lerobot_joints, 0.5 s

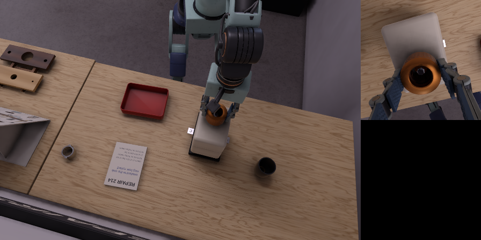R joints 5 24 1 91 -1 64 -167, 540 -42 186, 0 0 -100, -29 -96 0, 58. Torso joints 278. Base. Camera 854 -179 820, -42 4 -91, 4 100 3
{"j1.pos": 5.3, "j2.pos": 24.3, "j3.pos": 1.0, "j4.pos": 91.3, "j5.pos": -0.6, "j6.pos": 64.1, "j7.pos": -167.1, "grip.pos": 42, "t1.pos": 278.1, "forward.pos": 0.0, "left.pos": 0.0, "turn_left.pos": 0.0}

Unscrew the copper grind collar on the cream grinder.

{"j1.pos": 5.2, "j2.pos": 24.6, "j3.pos": 1.1, "j4.pos": 90.9, "j5.pos": -0.6, "j6.pos": 64.2, "j7.pos": -166.9, "grip.pos": 50, "t1.pos": 278.3, "forward.pos": 0.1, "left.pos": 0.2, "turn_left.pos": 0.0}
